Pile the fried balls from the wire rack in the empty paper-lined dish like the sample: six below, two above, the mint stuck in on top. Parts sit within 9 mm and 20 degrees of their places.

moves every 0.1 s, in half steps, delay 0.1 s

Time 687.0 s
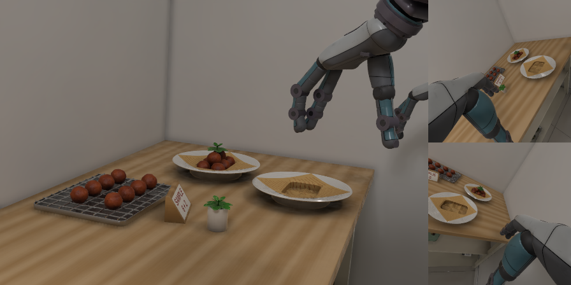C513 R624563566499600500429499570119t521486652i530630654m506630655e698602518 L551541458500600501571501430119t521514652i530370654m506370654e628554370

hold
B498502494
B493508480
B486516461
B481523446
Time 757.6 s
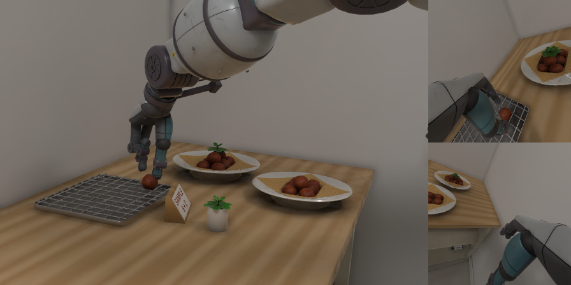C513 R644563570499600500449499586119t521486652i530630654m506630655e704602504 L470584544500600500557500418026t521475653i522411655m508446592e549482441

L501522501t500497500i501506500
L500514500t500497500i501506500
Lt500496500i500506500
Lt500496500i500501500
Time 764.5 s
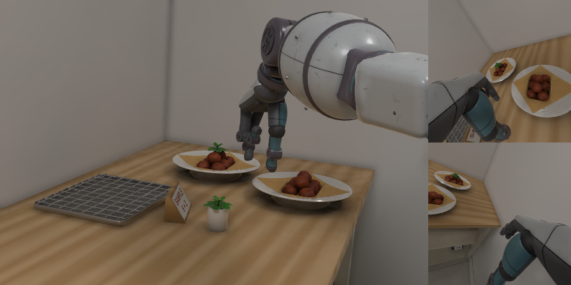C513 R644563570499600500449499586119t521486652i530630654m506630655e703602504 L524569519501600499542499409044t521486653i522398655m509446593e572525389

L437510424501512501500e530530476
L446514436503512503500
L458518448503510503500
L471520464501510501500
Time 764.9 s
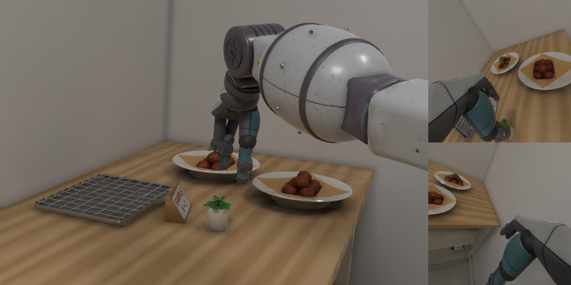C513 R644563570499600500449499586119t521486652i530630654m506630655e703602504 L511571504500600502534501406044t521486653i522398655m509446593e579533384

L482516479
L490510490499504501500
L497506497
hold
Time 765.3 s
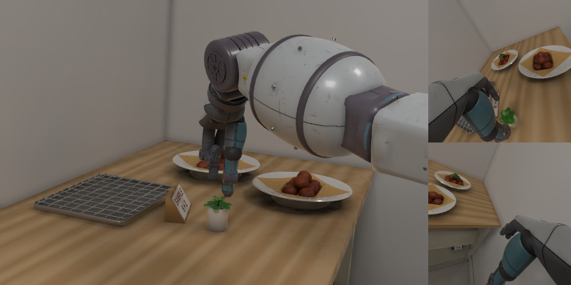C513 R643563570499600500449499586119t521486652i530630654m506630655e704602504 L507575498500600502529502404044t521486653i522398655m509446593e581535384

hold
hold
L499526501t500496500i500503500
L499548501t500495500i500504500
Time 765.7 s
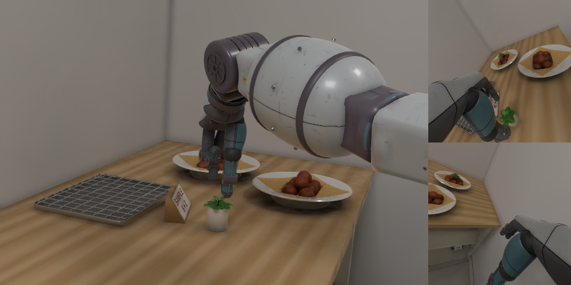C513 R644563570499600500449499586119t521486652i530630654m506630655e704602504 L506575498499600502529502404044t521486653i522398655m509446593e581535384

L499552501501502499500t500495500i500505500
L499534501t500496500i500505500
L500522500t500496500i500505500
L501514499t500496500i500505500
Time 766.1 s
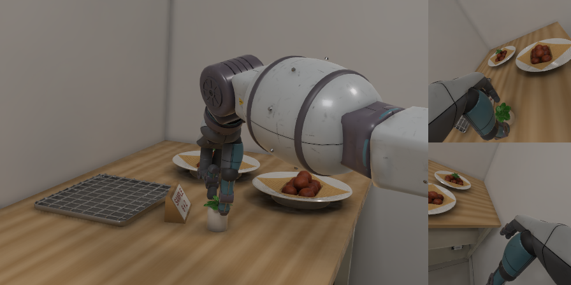C513 R643563570499600500449499586119t521486652i530630654m506630655e704602504 L506584499500600503528503404035t522480653i522404655m509446593e581537384

Lt500496500i500505500
Lt500496500i500506500
Lt500496500i501506500
Lt500496500i501506500
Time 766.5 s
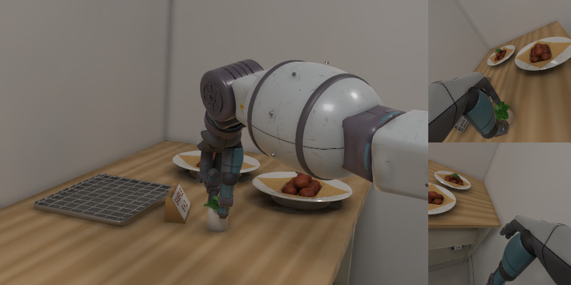C513 R644563570499600500449499586119t521486652i530630654m506630655e704602504 L506585499500600503528503404027t521476653i522411655m509446593e582538384

Lt500496500i500503500
Lt500498499i500504499m500500499
Lt500497499i500504499m500500496
Lt501495499i501506499
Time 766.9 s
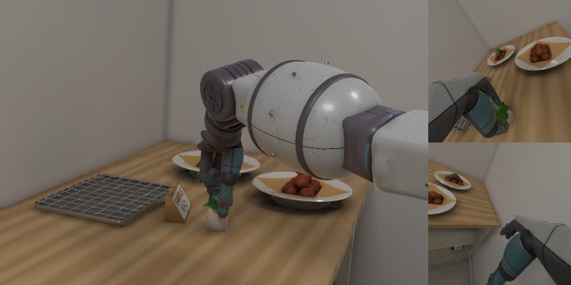C513 R644563570499600500449499586119t521486652i530630654m506630655e704602504 L506585499500600503528503404025t521475653i522413655m509446592e582538384

Lm500500496
Lm500500496
Lt500495500m500500496
hold
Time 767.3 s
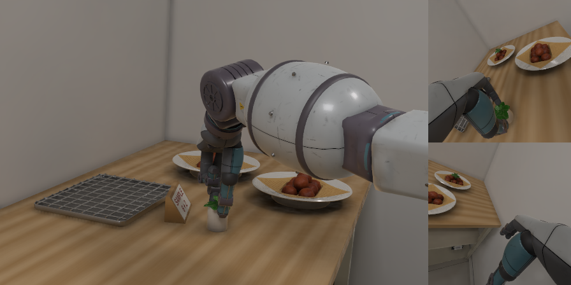C513 R644563570499600500449499586119t521486652i530630654m506630655e703602504 L506585499500600503528503404024t522474653i523415655m509445587e582538384

L500498500
L500488500
L500472500
L501452501
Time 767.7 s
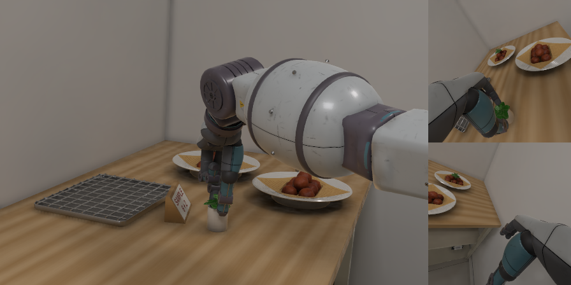C513 R643563570499600500449499586119t521486652i530630654m506630655e704602504 L506584498500600503528503404023t521473653i523415655m509445585e582538384

L507436507
L526432530500496500500e486474503
L549440556499492501500
L565456576499486501500
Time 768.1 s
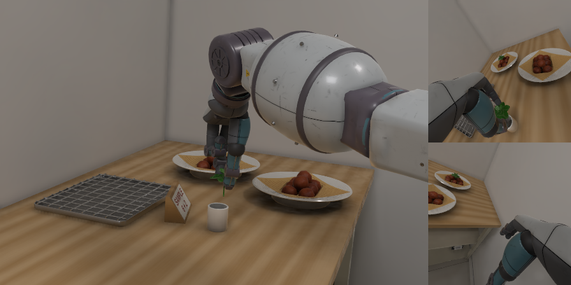C513 R643563570499600500449499586119t521486652i530630654m506630655e703602504 L510571502500600503530503405023t521473653i523415655m509445585e580535384

L572470583500480500500
L574484585501476499500
L575490583503474500500
L577496585501474501500
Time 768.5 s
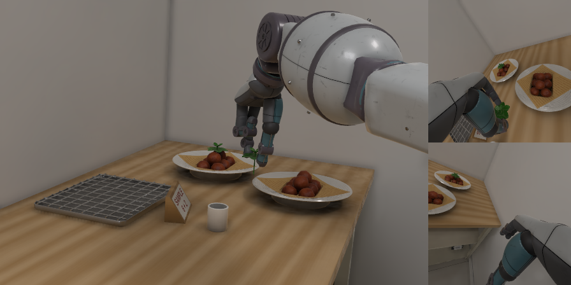C513 R644563570499600500449499586119t521486652i530630654m506630655e704602504 L525566519499600502544502410022t521473653i523415655m509445585e575528387

L575498583500474500500t501495499i500504499m500500499e448418542
L565500576501478499500e447404552
L558504566501480499500e451398556
L551506559501480499500
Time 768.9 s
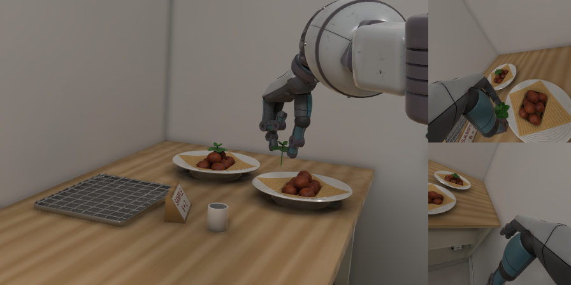C513 R644563570499600500449499586119t521486652i530630654m506630655e704602504 L539565536498600502558502419022t522472653i523415655m509445584e565512396

L547508554501478501500e454366579
L546512550500478500500e462372593
L540518542501478499500
L529516533501482499500
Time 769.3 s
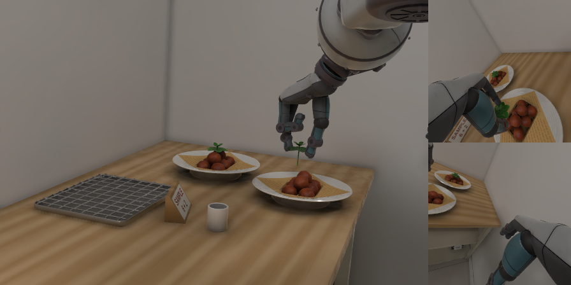C513 R644563570499600500449499586119t521486652i530630654m506630655e703603504 L549567546498600501570502429022t522472653i523415655m509445584e556486413

L517516517501488499500
L506508509500492500500
L501504501
hold
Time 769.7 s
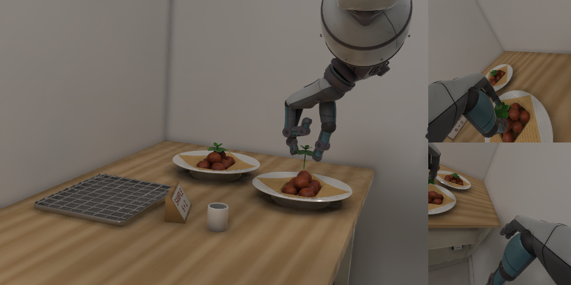C513 R643563570499600500449499586119t521486652i530630654m506630655e704602504 L552570550498600502576503435021t522472653i523415655m509445584e553477424

hold
L500512500500498500500
L499522501500494500500
L499524501
L499518501
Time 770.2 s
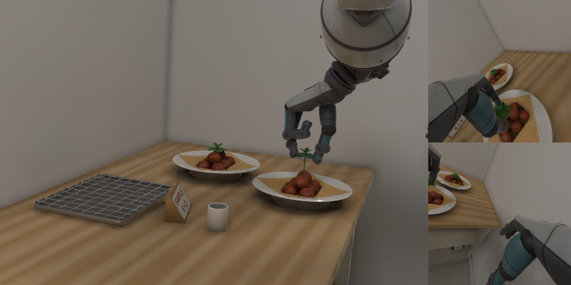C513 R644563570499600500449499586119t521486652i530630654m506630655e704602504 L552573550498600502577502437021t522472653i523415654m509445584e553476427

L501516499
L501516499
L501516499
L500518500
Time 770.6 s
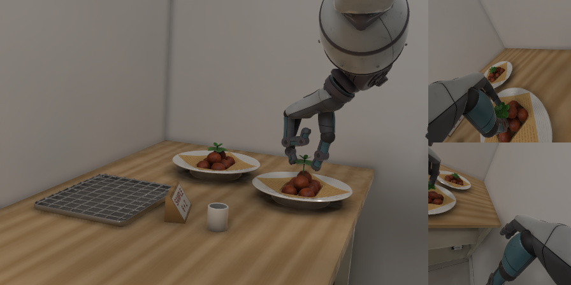C513 R644563570499600500449499586119t521486652i530630654m506630655e704602504 L552576550498600501578503437021t522472653i523415654m509445584e552476428

L500516500t500497500
L500514500m500500501
L500512500
L500512500i500503500
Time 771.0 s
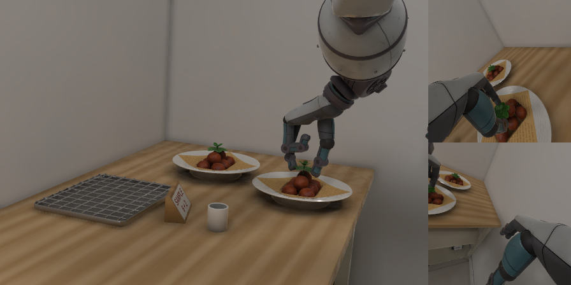C513 R643563570499600500449499586119t521486652i530630654m506630655e704602504 L552579550498600501578503437022t522472653i523416654m509445584e552476430

L500508500
hold
hold
Lt501497500
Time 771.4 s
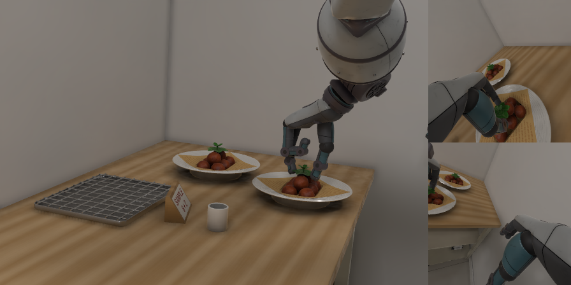C513 R644563570499600500449499586119t521486652i530630654m506630655e704602504 L552581550498600501578503437022t521472653i523415655m509446585e551476431

L499502501t500499500i500501500
L499504501t500501500i500499500
hold
Lt500501500i500499500
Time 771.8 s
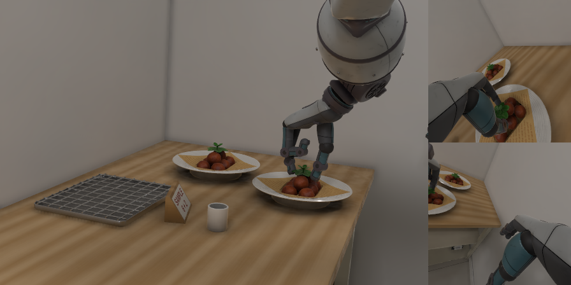C513 R644563570499600500449499586119t521486652i530630654m506630655e704602504 L552581550498600501578503437023t521474654i522415655m509446585e551476431

L500498500i500499500
L500496500t500503500i499497500
L500494500t501507500i499492500m500500502
L500492500t501510500i499490500m500500503
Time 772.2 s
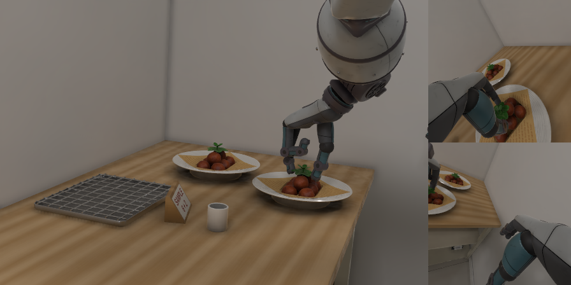C513 R644563570499600500449499586119t521486652i530630654m506630655e704602504 L552581550498600501578503437027t521476654i522412655m509445585e551476431

L500486500t500510500i499489500m500500506
L501476499t500510500i500489500m500500505
L501464499t500510500i500489500m500500504
L503446500t500511500i500489500
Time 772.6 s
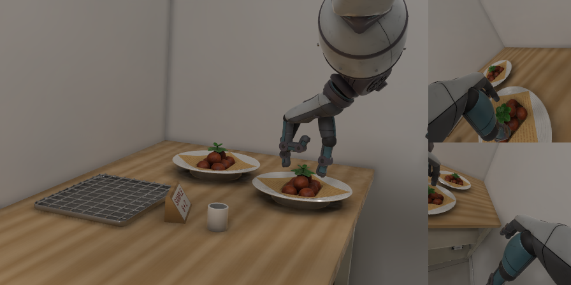C513 R643563570499600500449499586119t521486652i530630654m506630655e704602504 L552577550498600501578503437046t521488654i521398655m509446591e552476429

L506432497t500511500i500489500
L513418490t500511499i500489499m500500501
L521414482t500511499i500489499
L537420469t500511499i500490499
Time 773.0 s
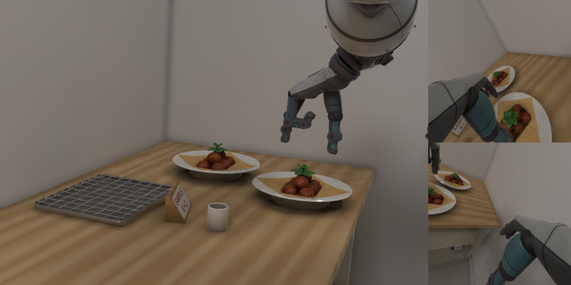C513 R643563570499600500449499586119t521486652i530630654m506630655e704602504 L554562549498600502578503437067t521502653i521384655m509446593e554476423

L550432460500500500500t500511499i500490499
L549454461i500493499
L540472467
L527488479
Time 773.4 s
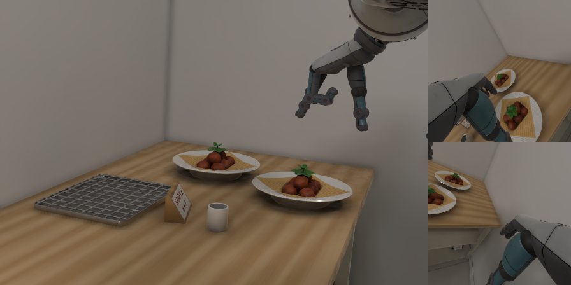C513 R644563570499600500449499586119t521486652i530630654m506630655e704602504 L564550541498600503578503437085t521514652i521371653m509446593e557484412

L516494487
L507498496
hold
hold
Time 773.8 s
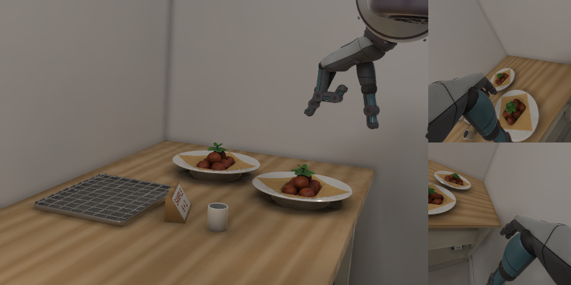C513 R644563570499600500449499586119t521486652i530630654m506630655e704602504 L567548539498600502578503437085t521514652i521373654m509446593e557488409

hold
hold
hold
hold
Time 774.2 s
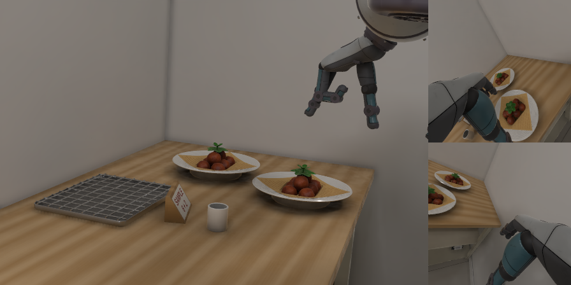C513 R644563570499600500449499586119t521486652i530630654m506630655e704602504 L567549539498600502578503437085t521514652i521373654m509446593e557487409

hold
hold
hold
hold
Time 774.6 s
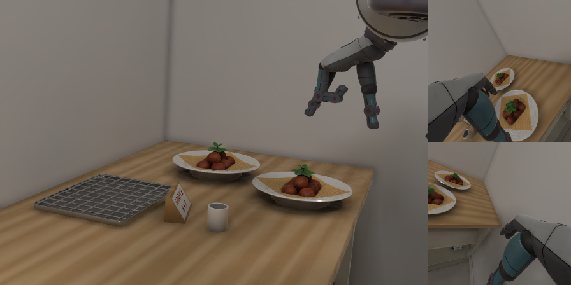C513 R644563570499600500449499586119t521486652i530630654m506630655e704602504 L567549539498600502578503437085t521514652i521373654m509446593e557487409

hold
hold
hold
hold
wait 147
done
